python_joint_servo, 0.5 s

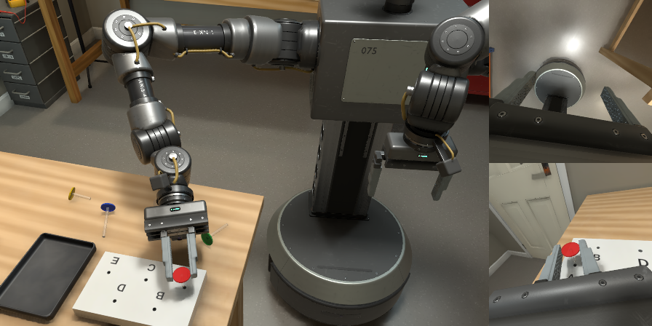R joints -58 115 25 110 22 -22 -83, 648 -411 68, 93 26 -25, 27 -96 0, 29. L joints 138 -7 -124 100 -42 41 -161, 457 -16 107, 0 0 -100, 0 -100 0, 110. Torso joints 533. Camera 1035 -266 654, -75 -7 -65, -9 100 0
right.servo_j([-1.015, 2.010, 0.429, 1.927, 0.384, -0.380, -1.452])
right.gripper.move(0.029)
left.servo_j([2.414, -0.114, -2.171, 1.744, -0.724, 0.714, -2.801])
left.gripper.move(0.110)
torso.move(0.533)

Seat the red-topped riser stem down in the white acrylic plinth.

right.servo_j([-1.018, 2.014, 0.415, 1.928, 0.400, -0.382, -1.456])
right.gripper.move(0.000)
left.servo_j([2.416, -0.113, -2.171, 1.743, -0.725, 0.716, -2.802])
